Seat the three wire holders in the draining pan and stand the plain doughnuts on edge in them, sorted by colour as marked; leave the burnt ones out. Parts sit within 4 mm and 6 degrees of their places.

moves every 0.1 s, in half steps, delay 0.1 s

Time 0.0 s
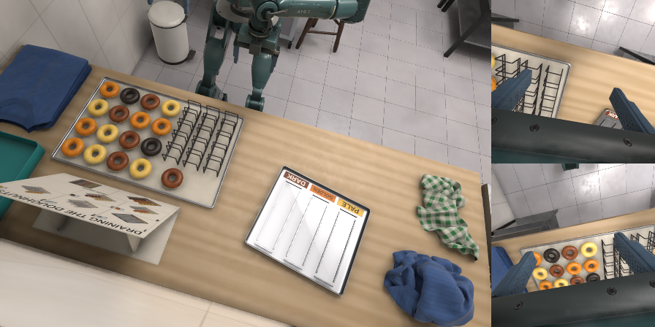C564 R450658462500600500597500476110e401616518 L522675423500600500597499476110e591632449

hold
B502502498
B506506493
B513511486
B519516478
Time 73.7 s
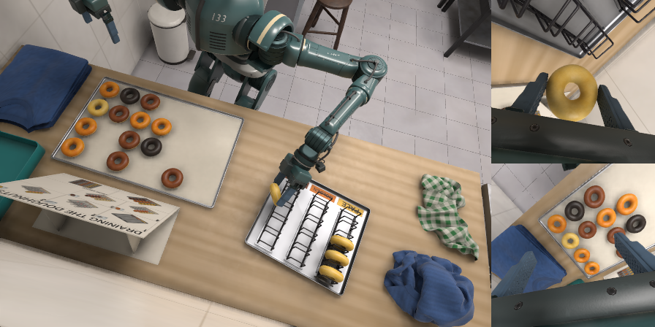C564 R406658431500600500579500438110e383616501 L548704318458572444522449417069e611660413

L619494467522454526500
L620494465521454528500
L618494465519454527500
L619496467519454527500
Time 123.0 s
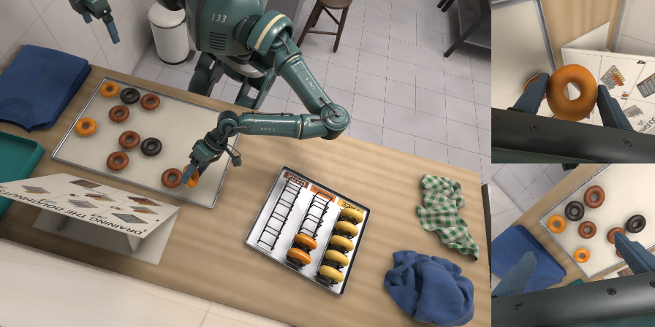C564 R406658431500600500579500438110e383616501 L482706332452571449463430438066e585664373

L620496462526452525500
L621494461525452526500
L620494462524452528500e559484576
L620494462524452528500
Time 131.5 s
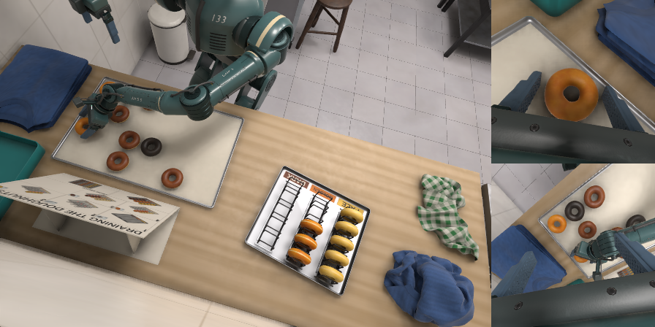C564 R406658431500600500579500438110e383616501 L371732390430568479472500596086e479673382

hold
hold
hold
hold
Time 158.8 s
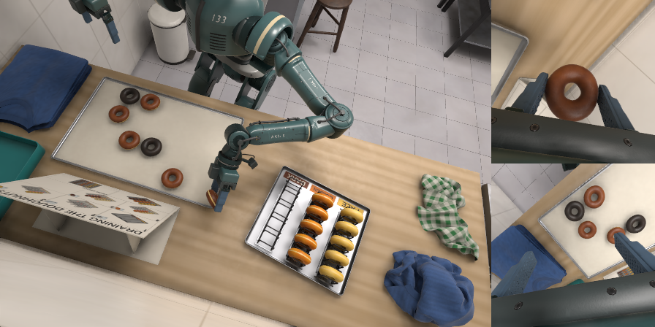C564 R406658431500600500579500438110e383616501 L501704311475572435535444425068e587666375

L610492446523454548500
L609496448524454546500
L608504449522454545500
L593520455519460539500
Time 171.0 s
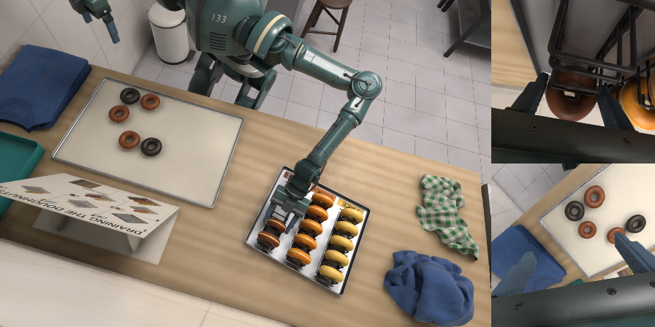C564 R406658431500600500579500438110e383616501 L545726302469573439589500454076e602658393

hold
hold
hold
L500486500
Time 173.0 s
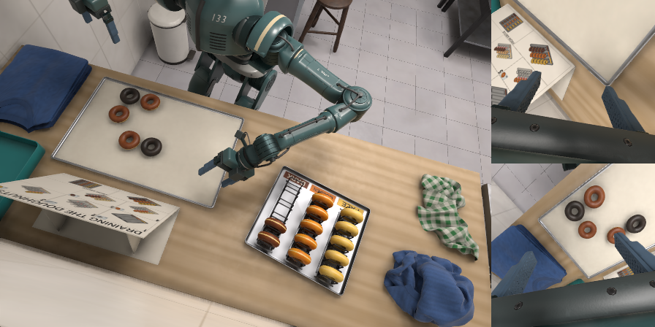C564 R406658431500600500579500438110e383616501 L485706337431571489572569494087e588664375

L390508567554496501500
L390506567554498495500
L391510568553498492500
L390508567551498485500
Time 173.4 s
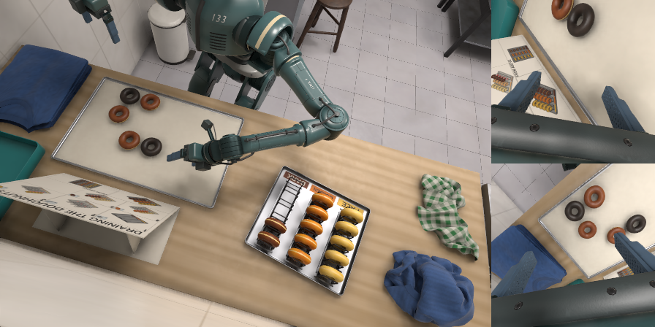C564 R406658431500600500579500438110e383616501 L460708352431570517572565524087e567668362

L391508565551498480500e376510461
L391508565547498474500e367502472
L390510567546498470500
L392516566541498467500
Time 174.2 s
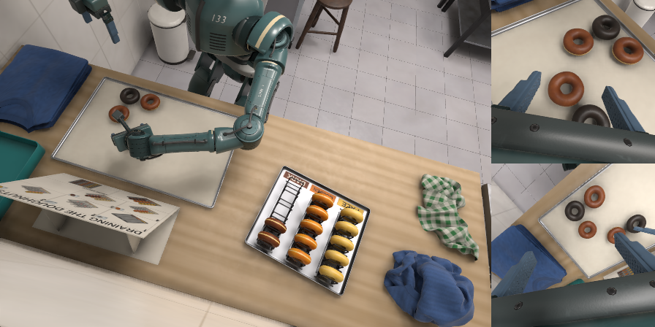C564 R405658431500600500579500438110e383616501 L415716379460568561585505552087e509674361

L489532504
L498518499500500500500
L501506498
L500500500
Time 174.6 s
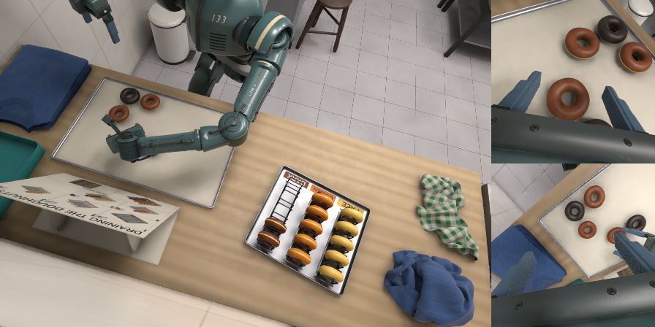C564 R406658431500600500579500438110e383616501 L412721381462568563585500552087e506676362

hold
L500502500e498492499
L501512498
L503524500
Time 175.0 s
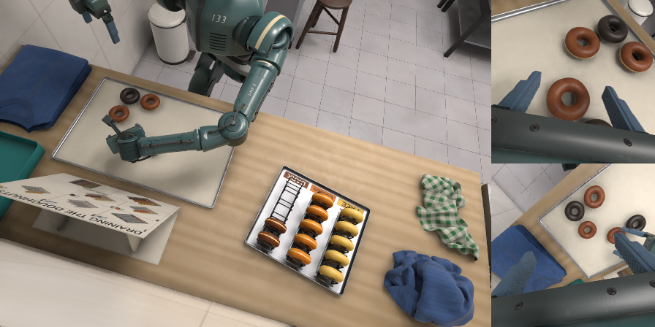C564 R406658431500600500579500438110e383616501 L412722381462568562585500552087e506675362

L504542501
L503550500
L500544500
L498532499499500502483
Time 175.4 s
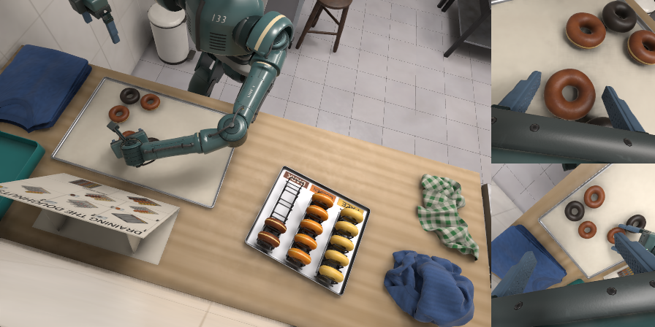C564 R406658431500600500579500438110e383616501 L413732381462568563585500552087e506681364

L500518500
hold
hold
hold
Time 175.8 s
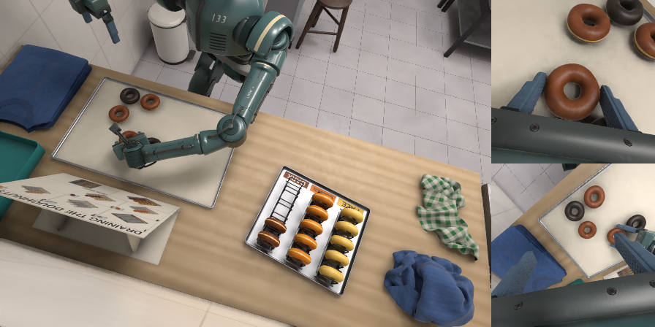C564 R406658431500600500579500438110e383616501 L413734381462568562585501552073e506682364

hold
hold
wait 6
L500486500
L500468500
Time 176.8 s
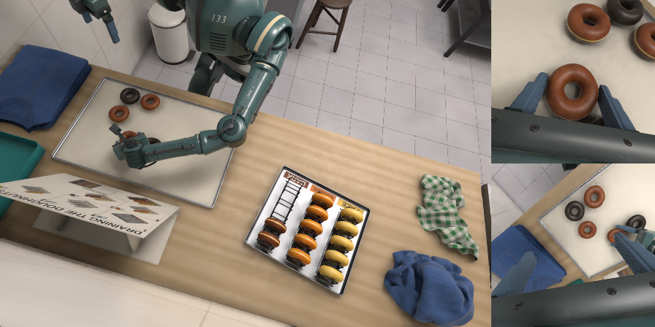C564 R406658431500600500579500438110e383616501 L413734381462568562585500552070e506681364

L504442498499500502500
L512422495496500505500e528456479
L544418479487500515500
L576430465478500526500
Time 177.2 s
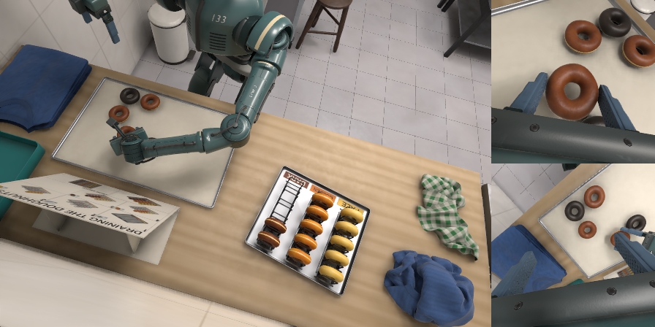C564 R405658431500600500579500438110e383616501 L415720380459569560585505552070e514673359

L599450453469502534500
L609468448462502536500
L615482447459502533500e658486507
L619490445454502530500e650484524
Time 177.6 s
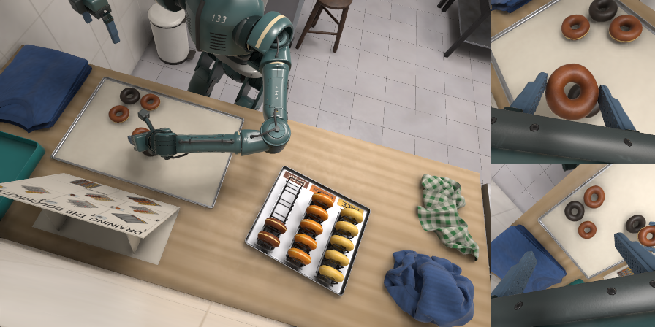C564 R406658431500600500579500438110e383616501 L437710369442570542580539546070e548669356

L616492446451504524500e638482537
L616492446449504517500
L617492444449502512500
L618492443447502508500
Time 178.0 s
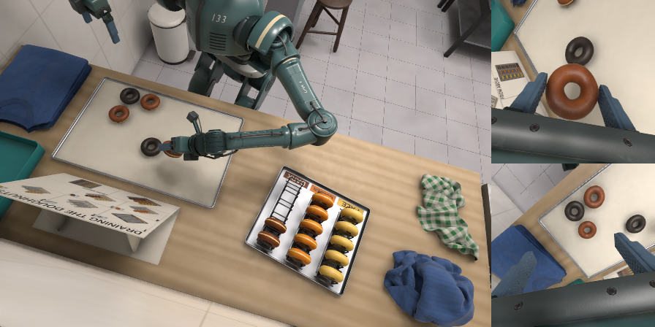C564 R406658431500600500579500438110e383616501 L464708357431570517572565523070e578666367

L617492441446504502500
L617492444446504496500
L617492444447502492500
L617492441449502486500
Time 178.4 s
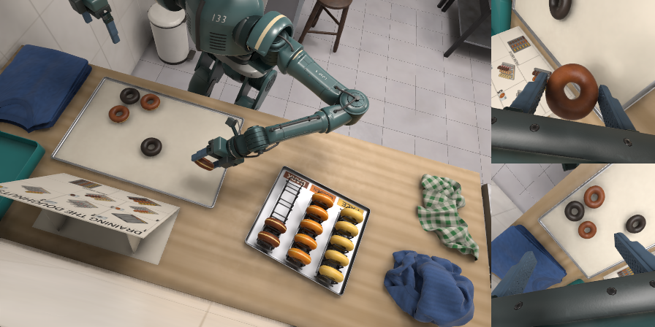C564 R406658431500600500579500438110e383616501 L490706345430571489572569493070e598660386

L618492443451504480500e551486576
L618492443452504476500
L618492443453504471500
L620492441457504467500
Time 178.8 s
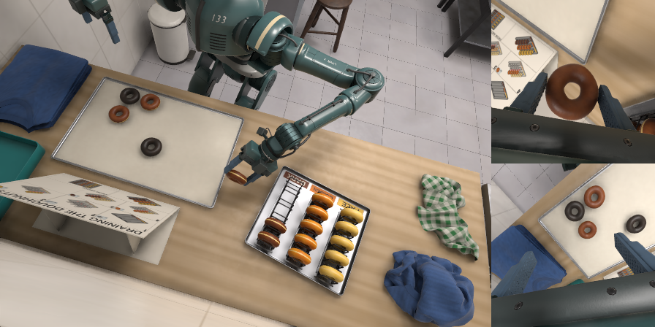C564 R406658431500600500579500438110e383616501 L516704332441572463581549468070e607657402

L620496441463504464500e520494548
L618504443465502461500
L604518451473502464500
L582530461480502471500
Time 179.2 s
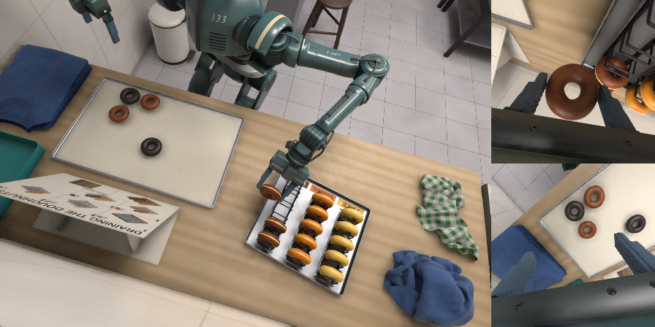C564 R406658431500600500579500438110e383616501 L543704320460573445588515456070e610655410

L549534476488502480500
L521530491495500491500
L506516499
L500504500
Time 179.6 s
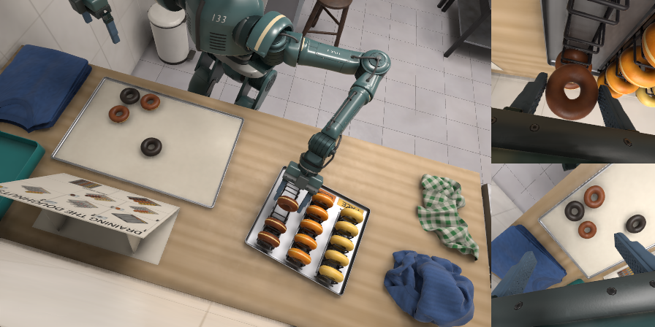C564 R406658431500600500579500438110e383616501 L552711316469573440589500454070e610654410

hold
hold
L498508496
L495520493
L494536492
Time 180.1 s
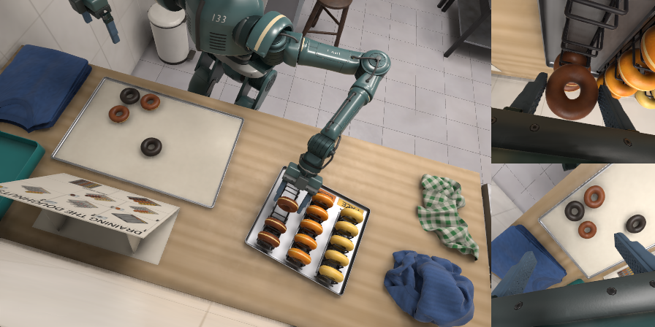C564 R406658431500600500579500438110e383616501 L551713315469573440589500454070e609654409

L496546492
L498546496
L500542500
L500534500
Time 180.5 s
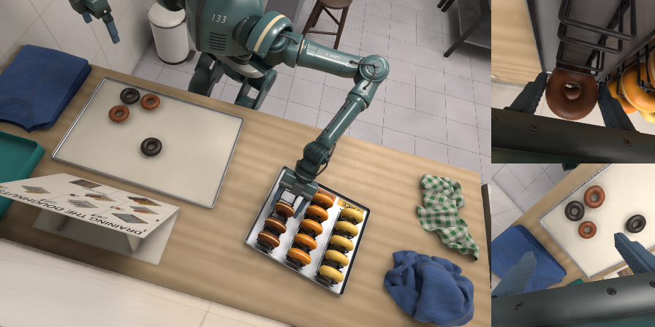C564 R406658431500600500579500438110e383616501 L551722314469573440589500454070e608655405

L500524500500500500516
L500514500
hold
hold
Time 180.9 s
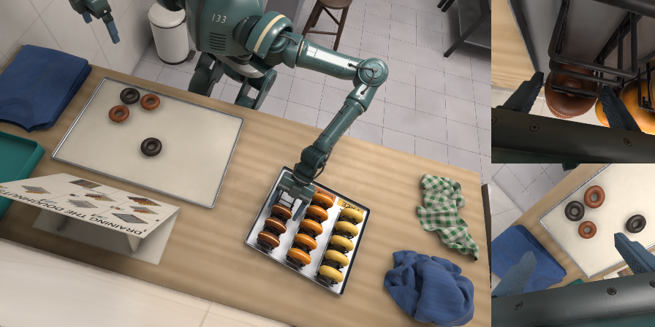C564 R406658431500600500579500438110e383616501 L551726314468573440589500454086e608656403

hold
hold
L500488500e502504504
L500470500e504502511
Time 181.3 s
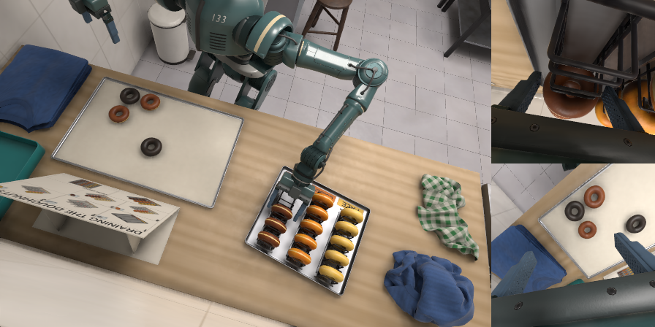C564 R406658431500600500579500438110e383616501 L551726314469573440589500454086e608656404

L500442500e507498519
L499420502
L488408505498506496500
L474412512495514491500
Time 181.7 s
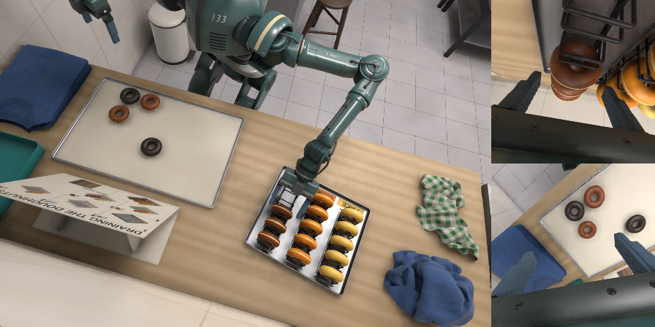C564 R406658431500600500579500438110e383616501 L551712314469573440589500454086e609655408

L442430522490530481500
L415454533483542473500
L397478539480550468500e488508464
L393494544477552465500e480512452
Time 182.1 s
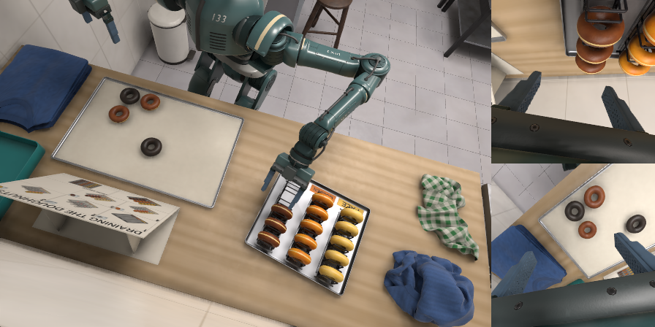C564 R406658431500600500579500438110e383616501 L536698320466573441573481434086e608655404

L390504544476554467500e477516444
L390510544477554468500
L393512544476554467500
L393514546474554468500
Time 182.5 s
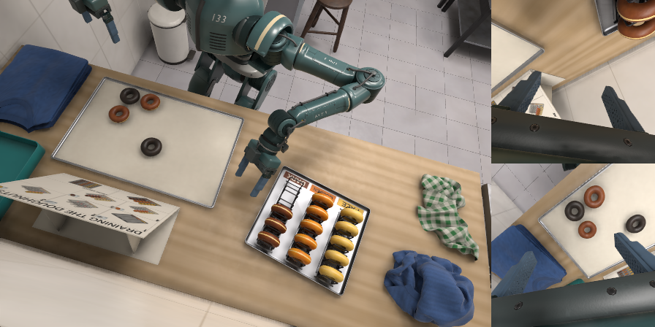C564 R406658431500600500579500438110e383616501 L512699329461572443533453418086e600658389

L394510549473554470500
L395512551474552468500
L394512552473552470500
L395512553470554470500
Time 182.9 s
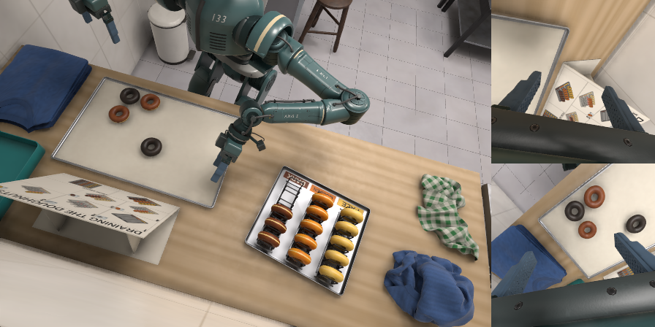C564 R406658431500600500579500438110e383616501 L488702340456572446485435426086e585665372

L398510556470552470500
L397510560470552470500e393518441
L399512562470552470500
L401510563469552472500
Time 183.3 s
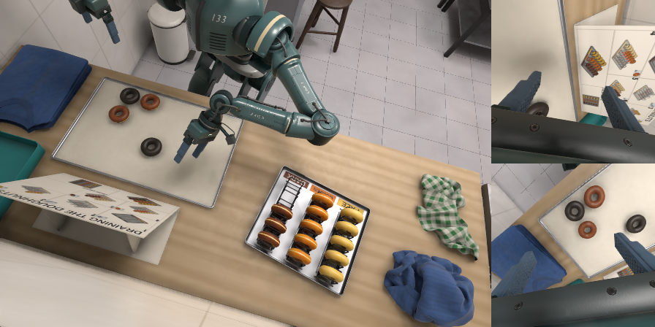C564 R406658431500600500579500438110e383616501 L465704353451571449444430456086e561670360

L404510565469552472500
L404510568468552473500
L406512572468552476500
L407512574468552476500
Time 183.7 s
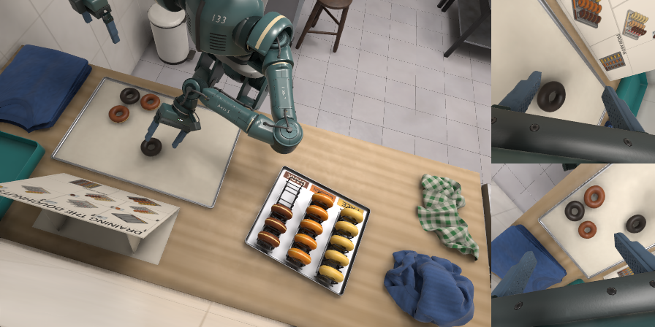C564 R406658431500600500579500438110e383616501 L443707367447570452420440501086e534671356

L409510575467552475500e386478512
L410510579467552475500
L412512580465552476500
L410516579465552476500
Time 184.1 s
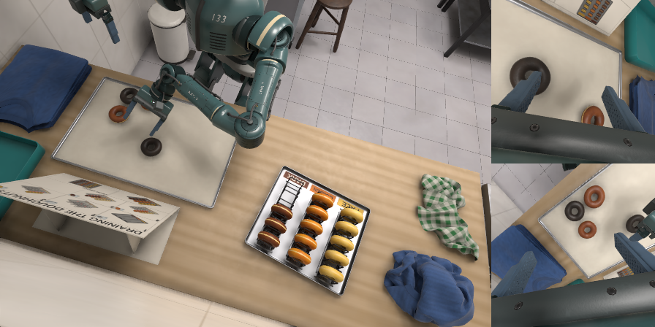C564 R406658431500600500579500438110e383616501 L422709384442569457420462546086e508666360

L410520579464552478500
L416524576467548480500
L430532562472540484500
L450540544481530489500
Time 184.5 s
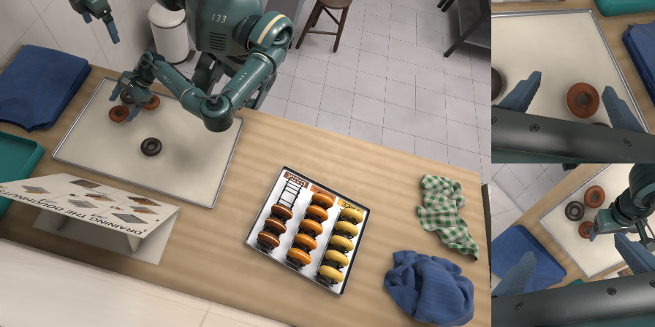C564 R406658431500600500579500438110e383616501 L403714401439568460440492579086e488663372

L474538525490516494500
L492530506
L500518500
L501506498502500501500
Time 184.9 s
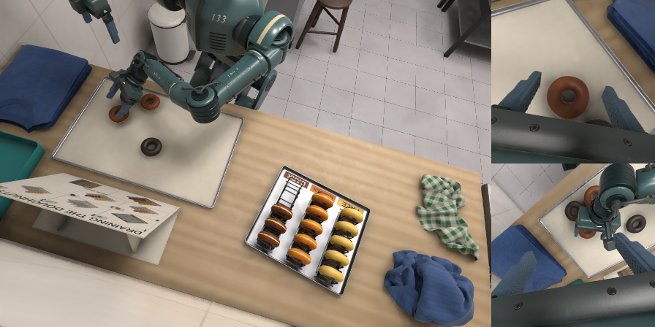C564 R406658431500600500579500438110e383616501 L398722405438568462448501586086e484666375

hold
L500500500
hold
L497510500
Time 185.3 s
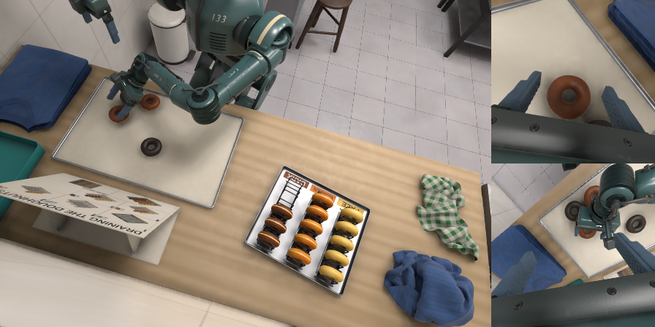C564 R406658431500600500579500438110e383616501 L398722405437568462448500586086e485666375

L496522499
L497538500
L498546499
L498540499
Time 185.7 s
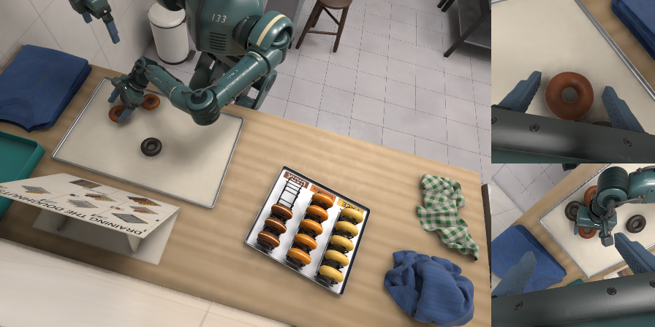C564 R406658431500600500579500438110e383616501 L398731405437568462448500586086e484671376

L500528500500500500484
L500514500
L500506500
hold
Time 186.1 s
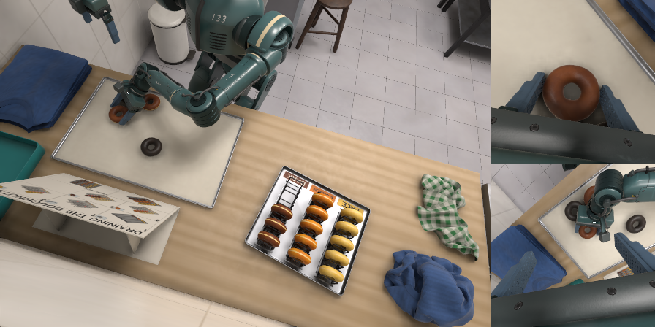C564 R406658431500600500579500438110e383616501 L397733405437568462448500586074e484673376

L500502500500500500493
hold
hold
L500502500500500500490
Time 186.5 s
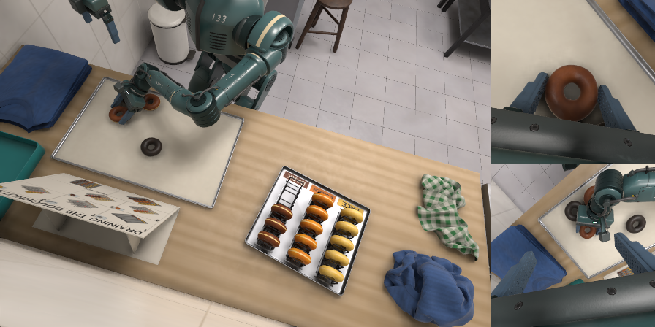C564 R406658431500600500579500438110e383616501 L397733405437568462448500586070e484673376

hold
L500502500501500498503
hold
hold
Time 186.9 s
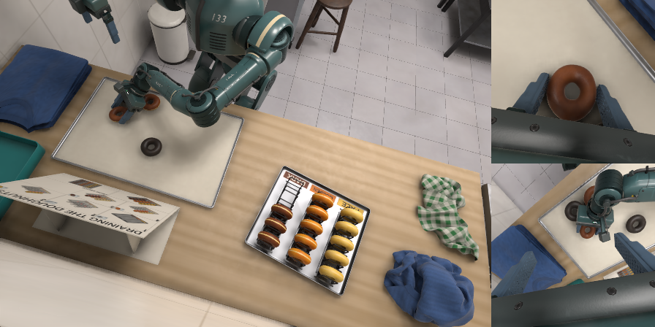C564 R406658431500600500579500438110e383616501 L398734405438569462448500586070e484673376

L500500500500500500497
hold
hold
L500500500500500500509
L500500500500500500497
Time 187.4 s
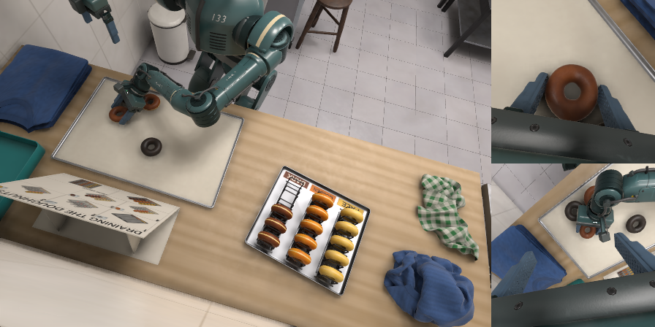C564 R406658431500600500579500438110e383616501 L398734405438569462448500586069e484673376

L500500500500500500496
L500500500500500500509
hold
L500500500500500500497
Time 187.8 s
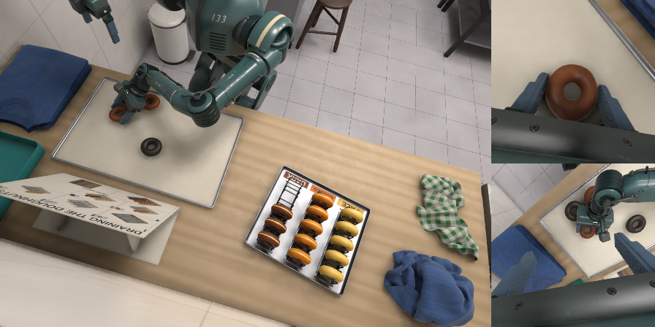C564 R406658431500600500579500438110e383616501 L398734405438569462448500586069e484673376

hold
hold
L500486500500500500509
L500468500
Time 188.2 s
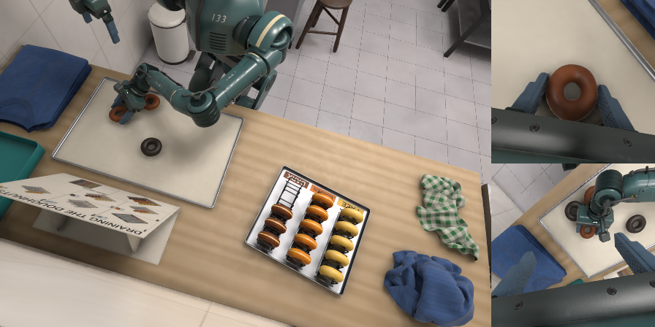C564 R406658431500600500579500438110e383616501 L398733405438569462448500586068e484672376

L504440498502498501500
L513422490507492504500
L537420471519476511500
L561430452531460518500
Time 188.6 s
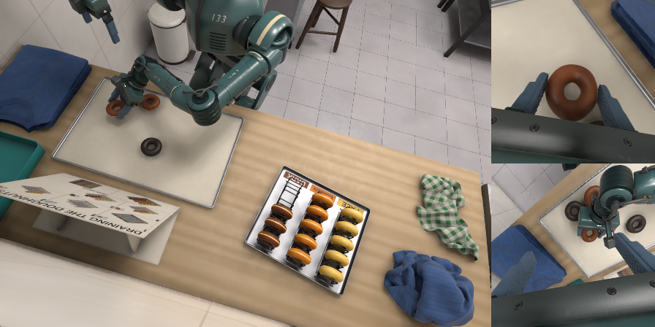C564 R405658431500600500579500438110e383616501 L402717402438569462441492580068e488666371

L580450439539448522500
L588468433543442526500
L592480431544440529500
L592488431544440529500
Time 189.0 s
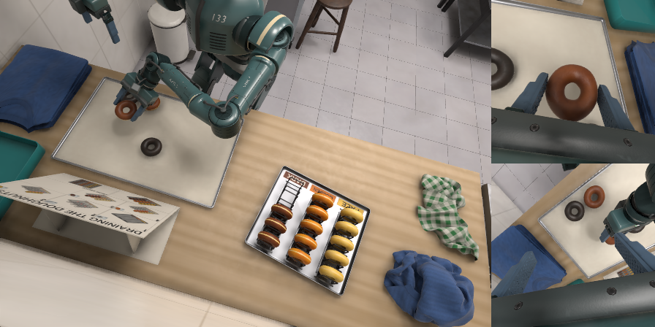C564 R406658431500600500579500438110e383616501 L418709390440569459422462549068e509669360

L580492439539446525500
L569494448533454523500
L548496464523468516500
L529498478514480509500
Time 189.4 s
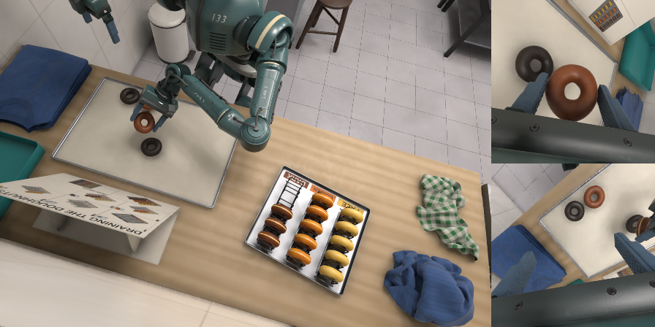C564 R406658431500600500579500438110e383616501 L435707378443570457421439505068e527675357

L512500489507490504500
hold
hold
L500500500498500499500
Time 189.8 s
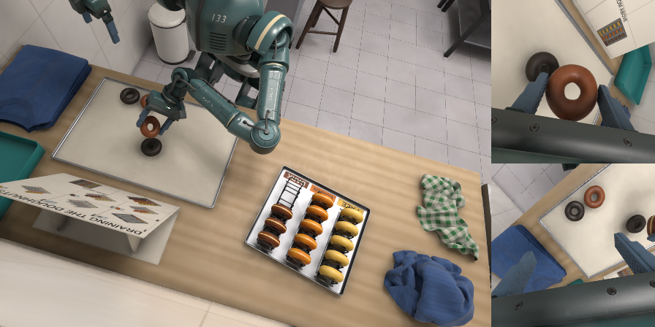C564 R406658431500600500579500438110e383616501 L437707376444570456423436497068e529675357

hold
B500501501
B498505509
B494513523
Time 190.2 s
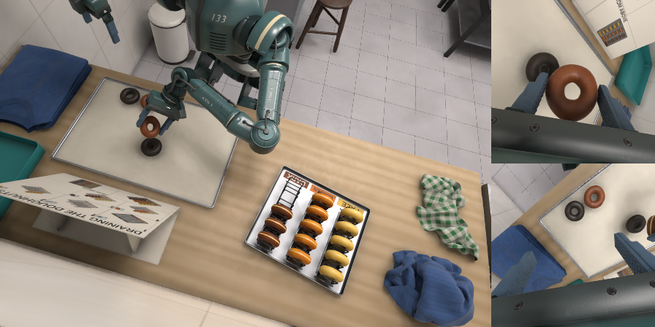C564 R406658430500600500579500439110e384616500 L438707376444570456423437497068e531675357

L503500500 B489520537
B487525546
B486527547
B488525543
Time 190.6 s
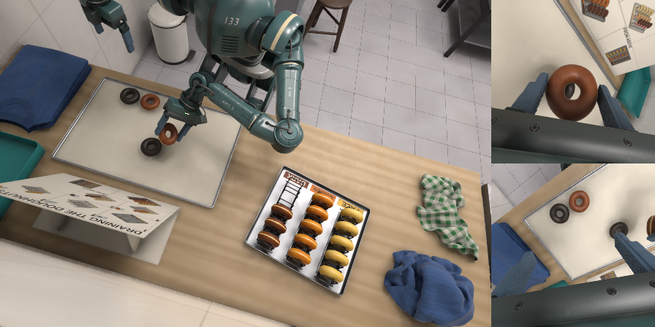C564 R425658416500600500586500450110e393616483 L464707367451570449424437486068e557675360

B491518532
B495509517
hold
hold
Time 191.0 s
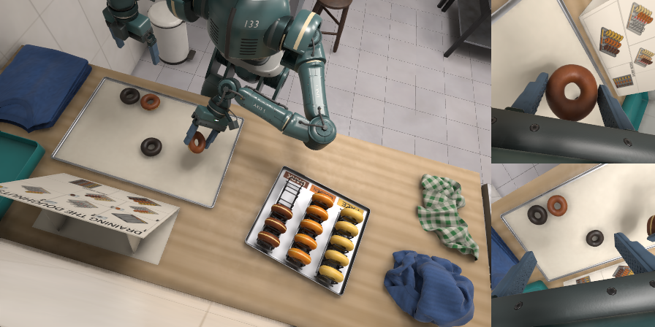C564 R435658411500600500589500455110e399616475 L477707363454570446425437482068e570675363

hold
hold
hold
hold
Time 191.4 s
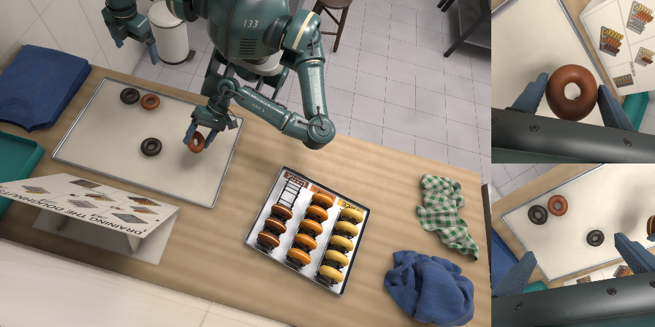C564 R434658411500600500589500455110e398616476 L476707364454570446425437482068e570675363

L509500495503494503500
L522498487508486509500
L541496477514476517500
L559496466520464522500
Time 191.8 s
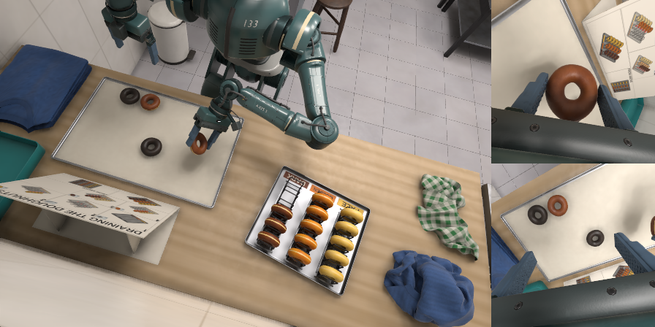C564 R434658411500600500589500455110e398616476 L481706361455570445432433470068e576676364

L576496456525454529500
L586494450530446536500
L593492448530444538500
L595492449530444538500
